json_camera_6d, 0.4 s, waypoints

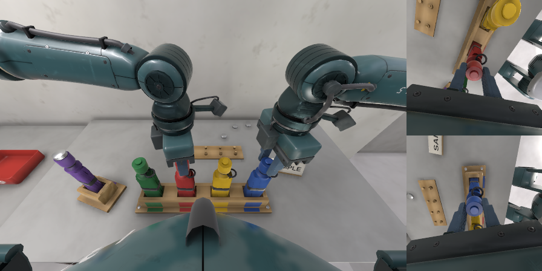R 152 66 344, 0 71 71, 19 69 -69, 31. L -48 65 344, 0 71 71, 20 69 -69, 31. Base. Head 0 45. Camera 498, 0 -71 -71
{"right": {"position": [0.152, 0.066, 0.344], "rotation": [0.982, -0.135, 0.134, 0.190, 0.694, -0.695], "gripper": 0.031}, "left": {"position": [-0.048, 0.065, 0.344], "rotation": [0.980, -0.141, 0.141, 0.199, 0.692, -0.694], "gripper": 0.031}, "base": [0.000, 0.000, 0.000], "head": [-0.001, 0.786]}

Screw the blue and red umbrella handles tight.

{"right": {"position": [0.151, 0.066, 0.343], "rotation": [0.780, 0.442, -0.443, -0.626, 0.551, -0.552], "gripper": 0.026}, "left": {"position": [-0.048, 0.066, 0.343], "rotation": [0.785, 0.433, -0.443, -0.619, 0.556, -0.554], "gripper": 0.026}, "base": [-0.001, -0.001, 0.001], "head": [-0.002, 0.786]}
